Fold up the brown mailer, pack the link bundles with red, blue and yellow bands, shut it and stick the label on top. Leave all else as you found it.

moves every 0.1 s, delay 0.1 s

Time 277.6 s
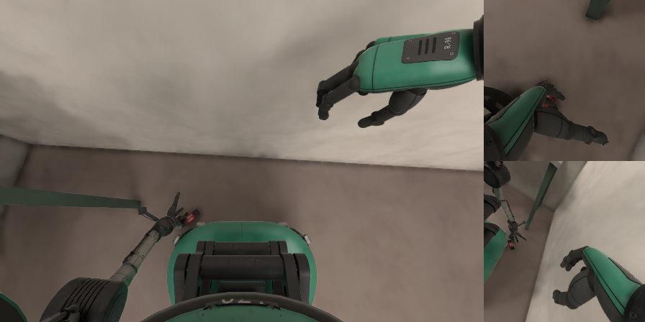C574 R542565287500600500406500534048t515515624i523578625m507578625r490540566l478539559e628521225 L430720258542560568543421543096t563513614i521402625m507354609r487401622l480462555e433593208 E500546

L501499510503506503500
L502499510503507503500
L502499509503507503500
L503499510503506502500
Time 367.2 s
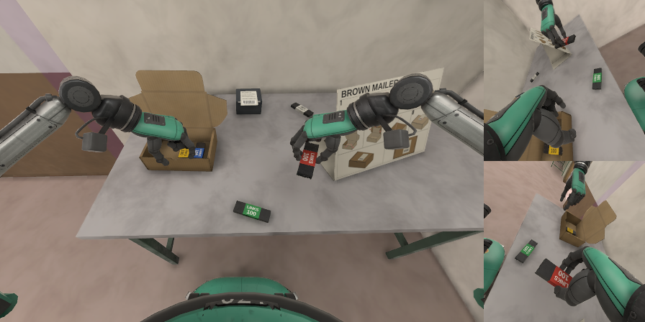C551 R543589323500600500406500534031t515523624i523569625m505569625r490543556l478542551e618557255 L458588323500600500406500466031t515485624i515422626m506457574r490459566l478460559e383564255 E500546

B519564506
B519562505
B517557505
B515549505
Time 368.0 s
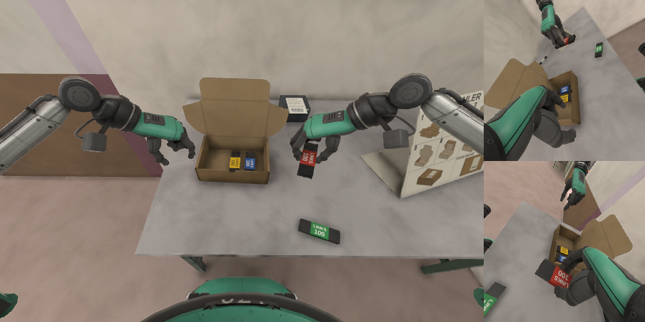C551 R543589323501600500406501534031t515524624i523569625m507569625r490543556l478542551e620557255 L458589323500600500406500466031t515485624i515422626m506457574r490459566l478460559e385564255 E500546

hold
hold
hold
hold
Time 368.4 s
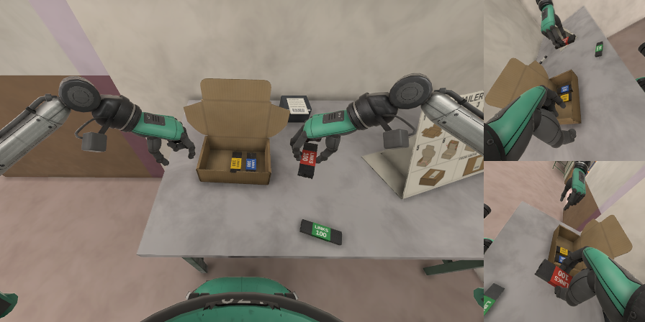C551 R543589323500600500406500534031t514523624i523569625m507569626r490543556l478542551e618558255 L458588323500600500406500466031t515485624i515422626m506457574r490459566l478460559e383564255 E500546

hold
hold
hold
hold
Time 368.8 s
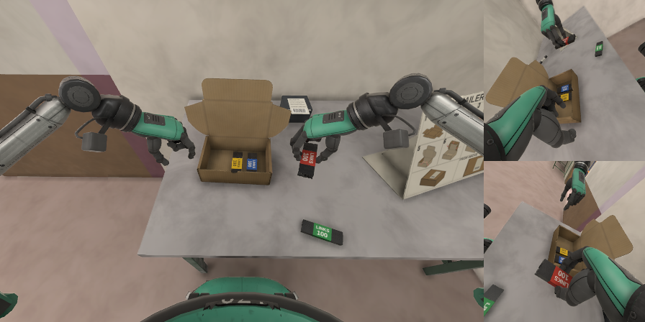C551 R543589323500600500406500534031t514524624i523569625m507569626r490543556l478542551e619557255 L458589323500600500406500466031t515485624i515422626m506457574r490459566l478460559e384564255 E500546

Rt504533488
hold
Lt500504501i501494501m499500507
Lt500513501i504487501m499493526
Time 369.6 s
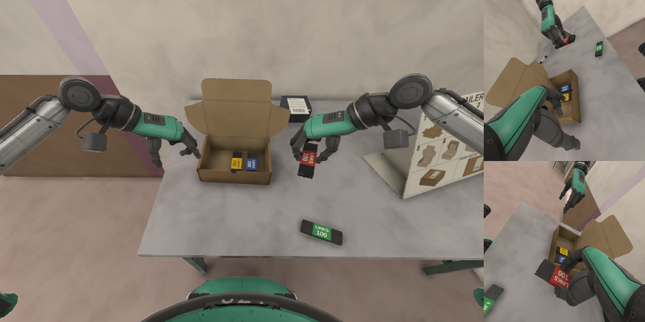C551 R543589323500600500406500534031t515523624i523569625m507569626r490543556l478542551e619557255 L458589323500600500406500466087t515509624i521398626m506415625r490459566l478460559e384564255 E500546

Li502497499m500486499
hold
R495500502500499500500t505533488i499485496m498483493 Lt500497501i500502500m500505500
R478506511500497501500 Lt500491501i500509500m500512500
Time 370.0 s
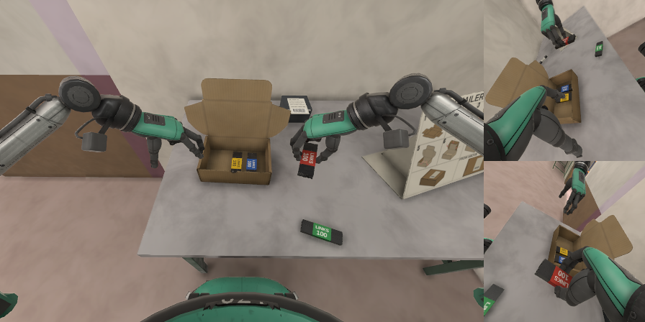C551 R543589323500600500406500534031t515523624i523569625m507569626r490543556l478542551e619557255 L458589323500600500406500466096t515512623i524396625m507394625r490459566l478460559e384564255 E500546

R462511519500494502500 Lt500489501i500510500m500512500
R453514523501493502500 Lt500488500i500507499m500512500
R453514524501493502500 Lt500489500i500508499m500512500
R453514523501493503500 Lt500488500i500511500m500512500
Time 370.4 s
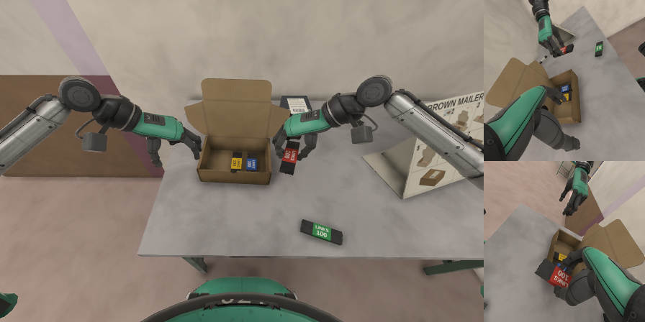C551 R531593330498600500404498528031t516523624i524569625m506569625r490543556l478542551e609565265 L458589323500600500406500466077t515500624i523408626m507409625r490459566l478460559e384564255 E500546

R454513522501493503500 Lt500488500i500512500m500505500
R454513522501493503500 Lt500496500i500505500m500505500
R454514523501494503500 Lt500497500i500504500
R454515523502494503500 Lt500497500
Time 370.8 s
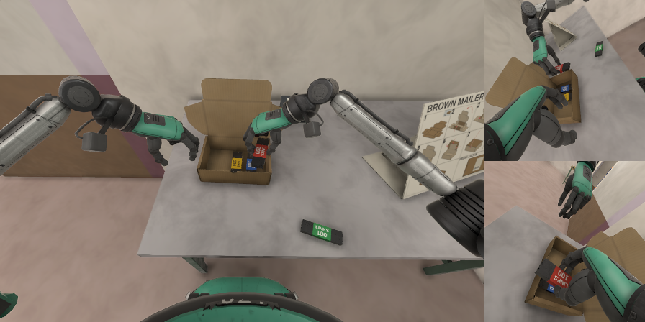C551 R509600340494600500402494517031t516523624i524569625m506569625r490543556l478542551e589572280 L458589323500600500406500466052t515487625i523420625m506420625r490459566l478460559e384564255 E500546

R455515522502494502500 Lt500501500i500501500
R458517520501494502500 Lt500498500i500502500m500502500
R464521517501495502500 Lt500499500i501500500m499500500
R473526512501496502500 Lm500499500
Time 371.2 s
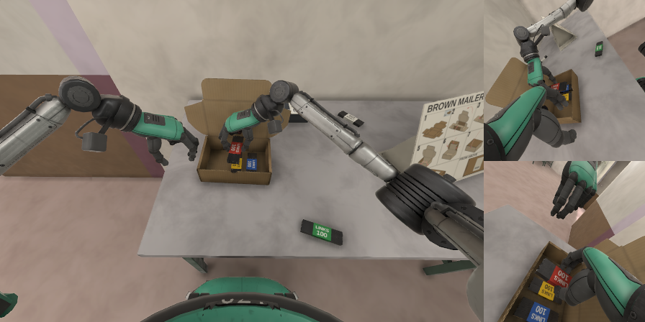C551 R494606348492600500401492509031t516523624i524569625m506569625r490543556l478542551e575572286 L458589323500600500406500466049t515486625i523422625m506422625r490459566l478460559e384564255 E500546

R481530507 Li500499500m500499500
R489532504
R494531501501500501500
R496527500
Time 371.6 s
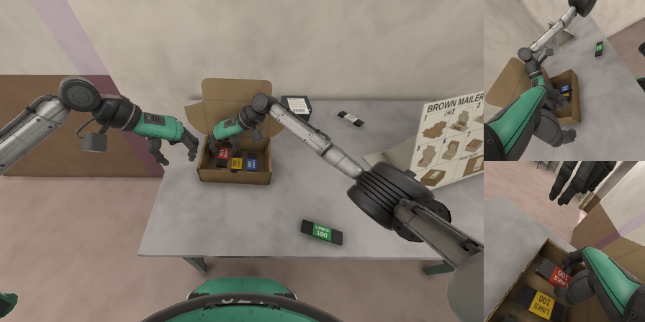C551 R485619352490600500401490506031t516523624i524569625m506569625r490543556l478542551e564574288 L458589323500600500406500466048t515485625i524422625m506422625r490459566l478460559e384564255 E500546

R498523500
R499519500
R500514500t502533487i498484495m500484493
R500507499
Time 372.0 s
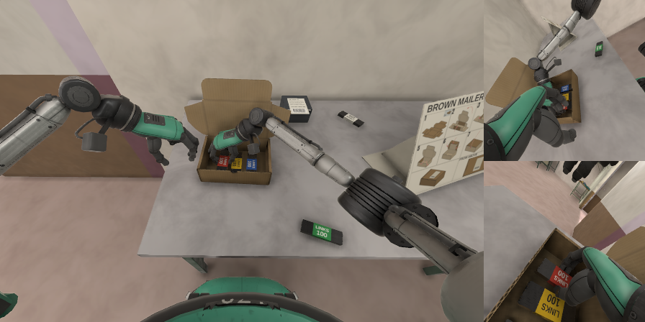C551 R484630352489599500401489505031t516524624i524570625m506569625r490543556l478542551e560577286 L458589323500600500406500466048t515485625i524422625m506422625r490459566l478460559e384564255 E500546

R501502499
hold
hold
hold
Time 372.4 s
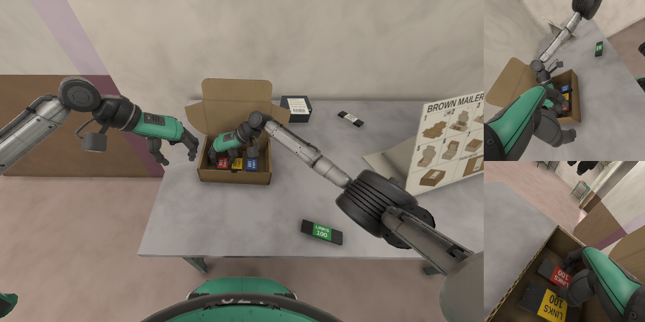C551 R484631352490599501401490505031t515524624i524570625m507570625r490543556l478542551e560577286 L458589323500600500406500466048t515485625i524422625m506422625r490459566l478460559e384564255 E500546

hold
hold
L501499499
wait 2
R501500500t503528491i498485496m499484494
Rt501513497i499493499m499493498
R500500500t500499500i500501500m500501500
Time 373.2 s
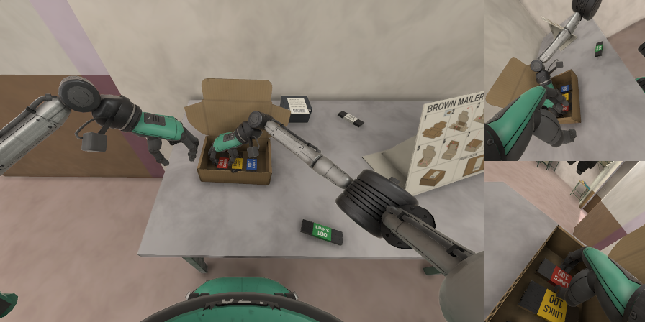C551 R484631352490599501401490505031t516524624i524570625m507570626r490543556l478542551e560577286 L458589323500600500406500466048t515485625i524422625m506422625r490459566l478460559e384564255 E500546

hold
Rt500498500i500501500m500501500
Rt500498500i500501500m500501500
Rt500495500i500503500m500503500
Rt500491500i500507499m500506499r500498503l500499501
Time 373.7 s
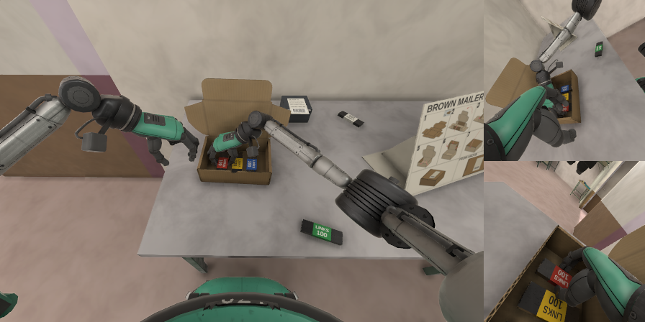C551 R483631352490599501401490505035t516523624i524573626m507573626r490543556l478542551e560577286 L458589323500600500406500466048t515485625i524422625m506422625r490459566l478460559e384564255 E500546

Rt499490500r500497504l501497503
Rt499490501i500502500m499502500r500500505l501498505
Ri500499500m499500500r500499503l500499503
Rt499493501r500500502l500500502
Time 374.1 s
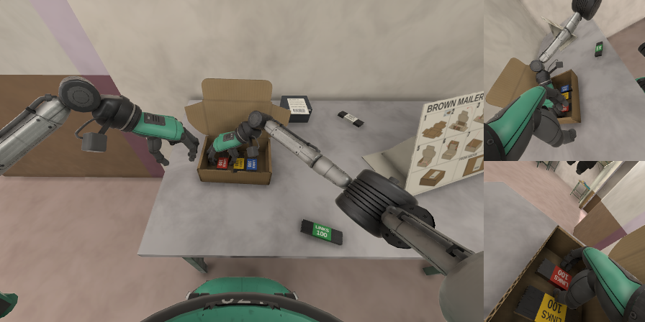C551 R483631352490599501401490505047t515517624i524579625m506578626r490541561l478539556e560577286 L458589323500600500406500466048t515485625i524422625m506422625r490459566l478460559e384564255 E500546

R500500500r500500502l500500502
Rr500500502
R500499500r500500502l501500502
R501485500t500496500r500500502e507495503
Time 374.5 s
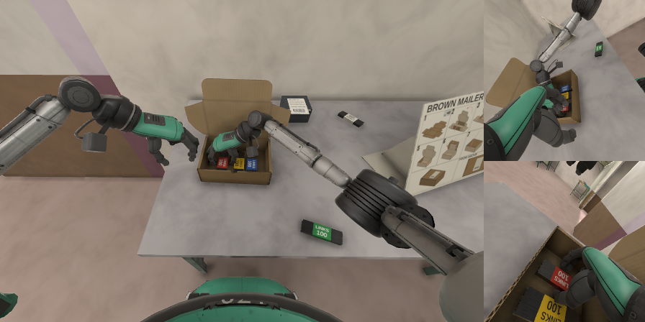C551 R483631352490599501401490505048t515514625i524578625m506578625r490541564l478539558e560577286 L458589323500600500406500466048t515485625i524422625m506422625r490459566l478460559e384564255 E500546

R501465500r500500502l500500502e512490506
R502450499t500499500l500500501e515487507
R505449497t500503500r500499501
R513455493500502499500t500504500
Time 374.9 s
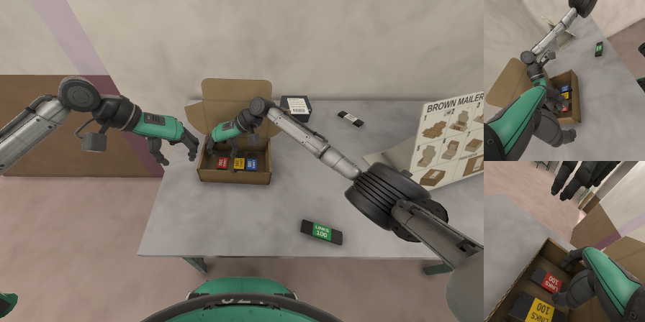C551 R484614352490599501401490506051t515512625i524578625m506578625r490541566l478539559e566573289 L458588323500600500406500466048t515485625i524422625m506422625r490459566l478460559e384564255 E500546

R523464489499503499500t500504500
R535473484499505498500
R544480479499506498500
R548484476499507498500
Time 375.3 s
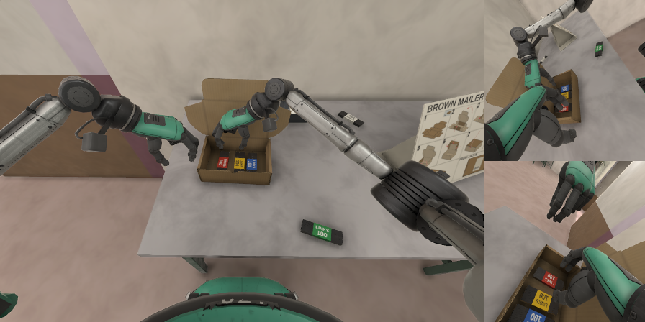C551 R495603347492600501401492511047t515516625i524578625m506578625r490540566l479539559e575572287 L458589323500600500406500466048t515485625i524422625m506422625r490459566l478460559e384564255 E500546

R550485475499507498500
R550486475499507497500
R550486475498507497500e545488472
R550486476498507497500
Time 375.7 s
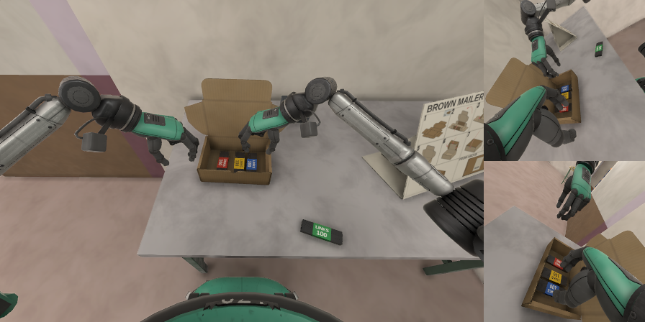C551 R517596335495600501403495522047t515516625i524578625m506578625r490540566l479539559e599570274 L458589323500600500406500466048t515485625i524422625m506422625r490459566l478460559e384564255 E500546

R551485476499507497500
R551486476499507497500
R550485476498507498500
R536489482498505498500
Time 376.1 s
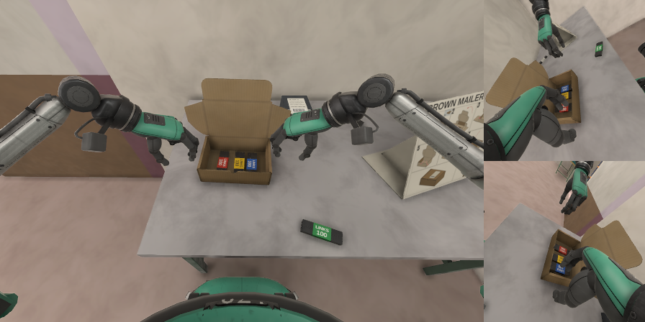C551 R535591327499600501405499531047t515516625i524578625m506578625r490540566l479539559e612564263 L458588323500600500406500466048t515485625i524422625m506422625r490459566l478460559e384564255 E500546

R517495492499502499500
R503500499
hold
hold
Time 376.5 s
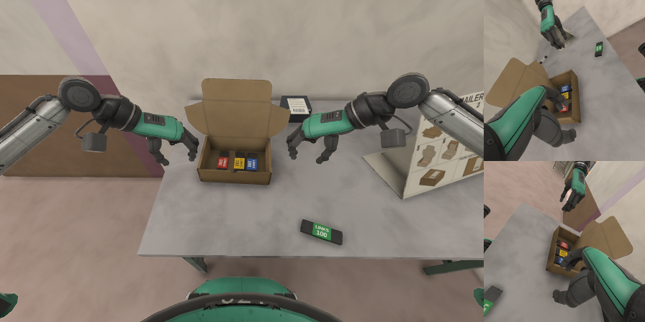C551 R542589323500600500406500534047t515516625i524578625m506578625r490540566l479539559e618559256 L458588323500600500406500466048t515485625i524422625m506422625r490459566l478460559e384564255 E500546

hold
R486486509503512503500t500504500i500497500m500496500
R472473518506524506500t500505500i500495501m500495500
R463465523508530507500t500505500i500496500m500495500
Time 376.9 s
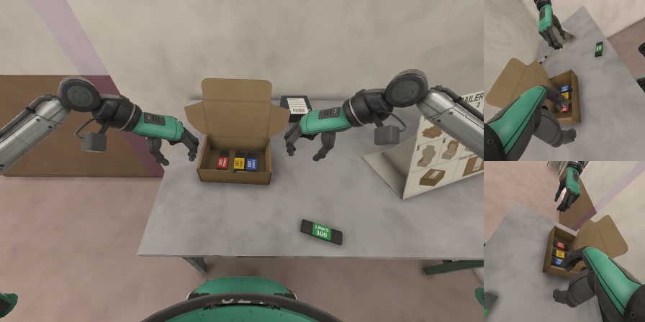C551 R538585326498600503410497543043t515518625i524576625m506575625r490540566l479539559e617559257 L458588323500600500406500466048t515485625i524422625m506422625r490459566l478460559e384564255 E500546

R462466524509531507500t500505500i500495500m500495500
R462466524509531507500t500504499i499497499m500498499
R462466523509531507500t501514497i499492499m500494498r500501498l500500498
R462466523509531507500t500503499i500499500m500499500r500501500l501500500
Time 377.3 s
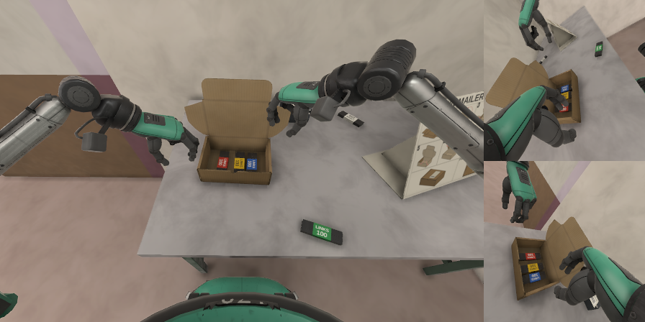C551 R523572336492598516437483576031t515524624i524570625m506570625r490540566l479539559e610562267 L458588323500600500406500466048t515485625i524422625m506422625r490459566l478460559e384564255 E500546

R462467525510531507500t501510498i500496499m500495499r500500499l500500499
R464471530511530507500t499494501i500502500m500502501r500500501l500500501
R466477535512529506500i500502501
R470486539512527504500r500500501
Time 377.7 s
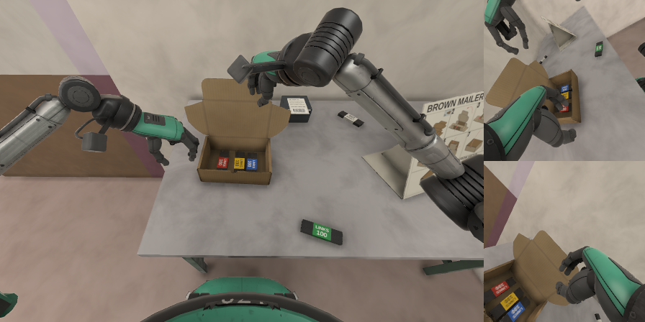C551 R507558350494594535480465591027t515527624i523569625m506569625r490541565l478539559e586563287 L458588323500600500406500466048t515485625i524422625m506422625r490459566l478460559e384564255 E500546

R475495541511524502500t500497501
R484507536508517501500
R492516528506510500500e483500505
R498523520
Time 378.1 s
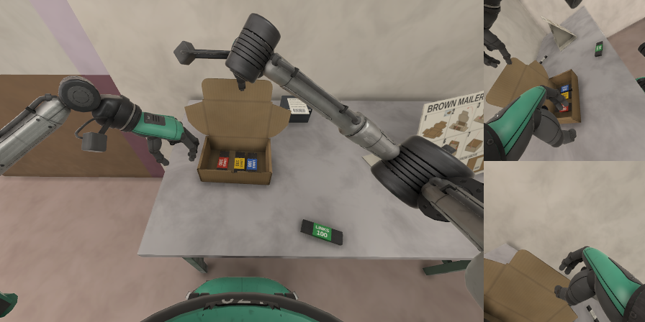C551 R500559365502589546504454589031t515524625i524570626m506570625r490540566l478539559e572562293 L458588323500600500406500466048t515485625i524422625m506422625r490459566l478460559e384564255 E500546

R501523514
R501516508
hold
hold
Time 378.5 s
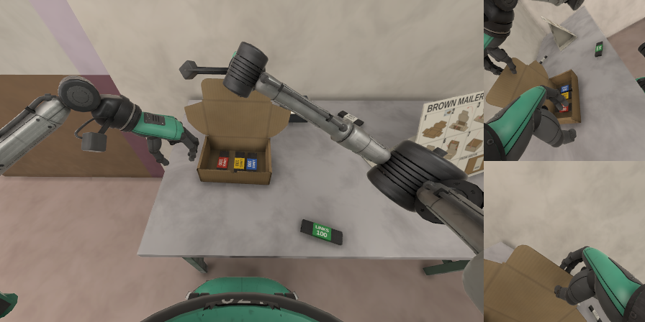C551 R500566369503588547504453588031t515524625i524570626m506570625r490540566l478539559e572564292 L458588323500600500406500466048t515485625i524422625m506422625r490459566l478460559e384564255 E500546

hold
Rt500504500i500496500m500498500
Rt500506500i500494500m500496500
Rt500506500i500494500m500496500
Rt500505500i500494500m500495500
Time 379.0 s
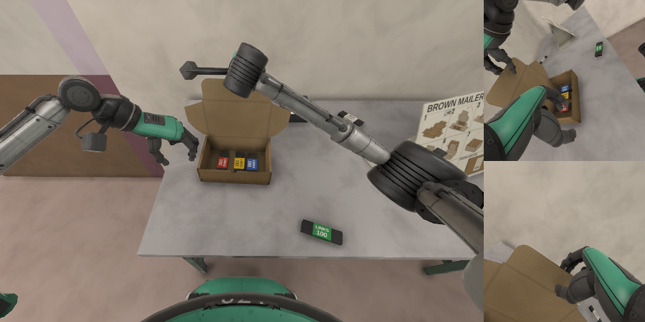C551 R500566369503588547504453588023t515528625i524565626m506567625r490540566l478539559e572564292 L458588323500600500406500466048t515485625i524422625m506422625r490459566l478460559e384564255 E500546

Rt500504500i500494500m500495500
Rt500505500i500494500m500495500
Rt500505500i500493500m500495500
Rt500505500i500493499m500495500
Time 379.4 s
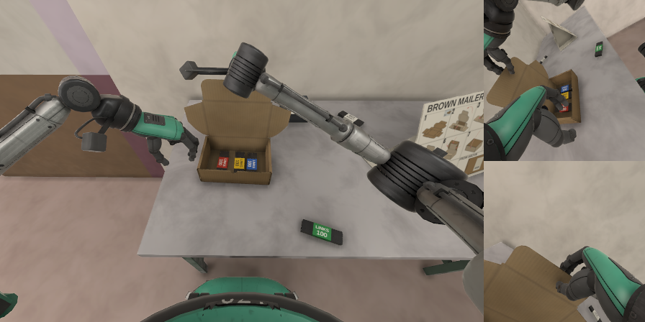C551 R500566369503588547504453588012t515533625i524559626m506561625r490540566l478539559e572564292 L458588323500600500406500466048t515485625i524422625m506422625r490459566l478460559e384564255 E500546

Rt500505500i500493499m500495500
Rt500505500i500496500m500495500
Rt500500499i500499499m500495500
Rt500500499i499499499m500495500
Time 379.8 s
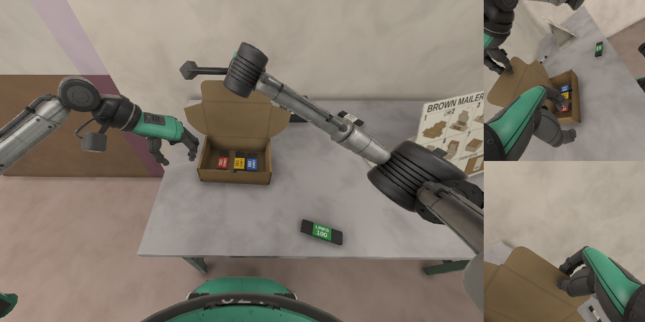C551 R500566369503588547504453588003t515537625i525555627m506555625r490540566l478539559e572564292 L458588323500600500406500466048t515485625i524422625m506422625r490459566l478460559e384564255 E500546

Rt501510497i498494498m500498499
Rt501518495i498492498m500497497r500500497l501500498
R500500498501501500500t502522493i498490497m499494496
R500502490508501500500t502520493i497489496m499493496r500500497l501501497
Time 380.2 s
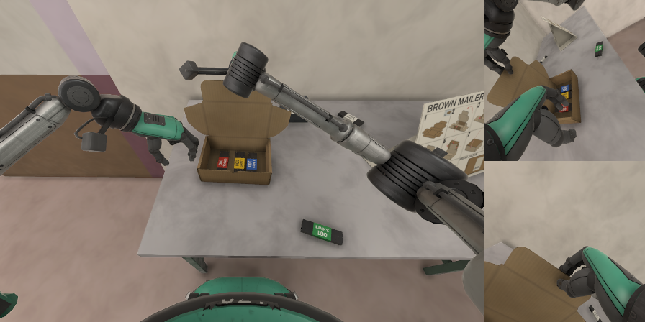C551 R500566369503588547504453588000t515539625i524554626m506554625r490540564l479539558e572564292 L458588323500600500406500466048t515485625i524422625m506422625r490459566l478460559e384564255 E500546

R499505481517500499500t502518493r500500497
R499510477521500499500l500500498
R500515477522500499500r500500497l500500498
R500520480522500498500e513515485
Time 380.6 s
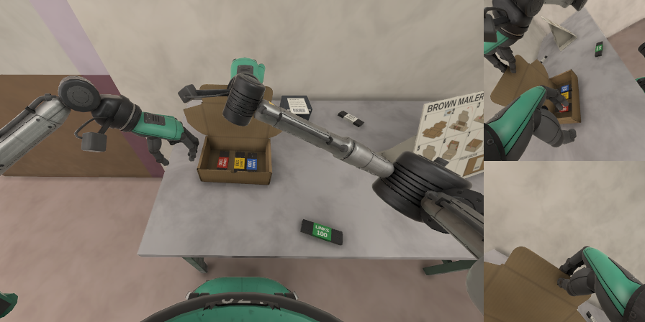C551 R500567362503576565505435576000t515540624i523554626m506554625r490540561l479540555e577570287 L458588323500600500406500466048t515485625i524422625m506422625r490459566l478460559e384564255 E500546

R500525484521500498500i498487495m500492495r500500497l500501498e511514486
R500530489521500498500e507514487
R500534494521500498500t502513495m500490495r500501498l500501498e503515488
R500536498520501498500e498514490
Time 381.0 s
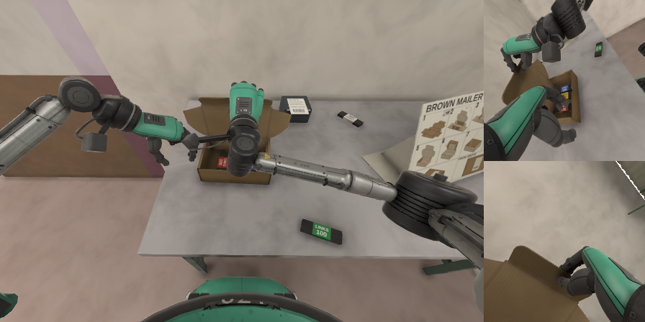C551 R499573356504552585503414552000t515542624i525555627m506555625r491540558l479541553e580576283 L458588323500600500406500466048t515485625i524422625m506422625r490459566l478460559e384564256 E500546

R500534502520501499500e493512492
R500531505521500499500t501516494m499492496r499501499l500501499e489510495
R501529507519500498500e486509498
R500523506512500498500
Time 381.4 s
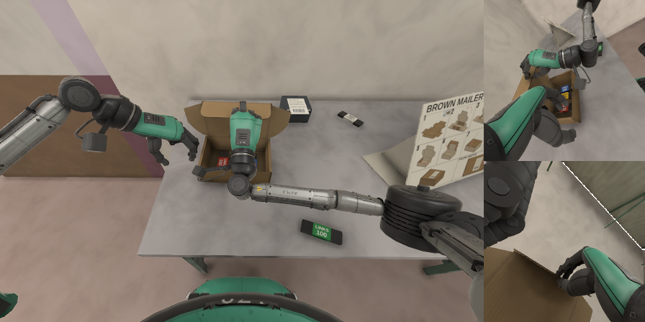C551 R499583357505523597502403523001t515539625i525555627m507556625r490542557l478542551e576580281 L458588323500600500406500466048t515485625i524422625m506422625r490459566l478460559e384564256 E500546

Ri496487495m499490496r500501499
hold
hold
R500507497t501514495i497489496m499492497 L493500511496490494500t500497500i500503500m500503500
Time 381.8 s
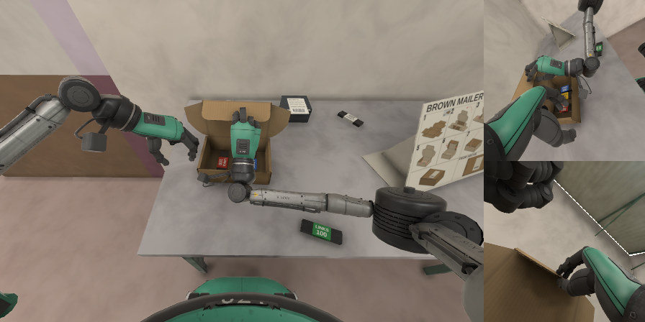C551 R499585358506514599502401514003t515539625i526556627m507558625r490543556l478542551e574580281 L458588323500600500406500466048t515485625i524422625m506422625r490459566l478460559e384564255 E500546

R500506491t500505499i499496499m500497499 L486500521493480487500t500495500i500505500m500505500
R502504481495499501500t500499500i500501500m500501500 L482500526491474483500t500495500i500505500m500505500
R507502473492498503500t500499500m500501500 L483500525491474484500t500495500i500505500m500504500
R520500473487496509500t500498499i499500499m500501499 L484499524492474484500t500496499i500502499
